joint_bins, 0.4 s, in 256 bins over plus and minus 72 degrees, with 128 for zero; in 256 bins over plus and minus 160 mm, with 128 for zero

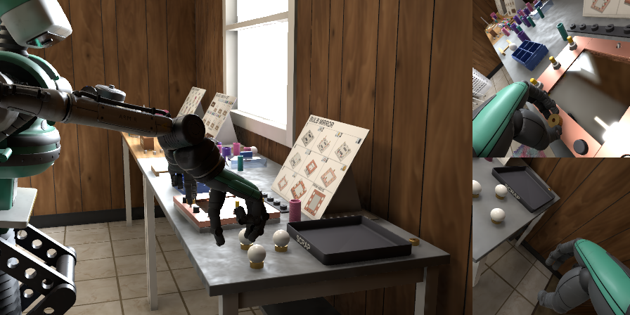R joints 44 104 -48 125 79 -40 24, 439 -368 913, 0 0 -100, 99 17 0, 43, tips 15 18 124, 24 76 126, 6 76 125, -10 40 66, -21 39 60. L joints 86 47 -98 112 49 -104 140, 480 223 823, 8 -2 -100, -31 -95 0, 16, tips 15 -30 124, 23 -61 125, 5 -61 125, -10 -43 56, -22 -42 51. Torso joints 226. Base. Camera 189 -1207 1222, 28 94 -19, 96 -29 -1

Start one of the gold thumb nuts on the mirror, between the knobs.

128 128 128 128 128 128 128 115 128 128 128 128 128 128 128 128 128 128 128 128 128 128 128 127 128 128 127 127 129 128 3 128 128 128 128 128 128 128 128 128 128 128 128 128 128 128 128 128 128 128
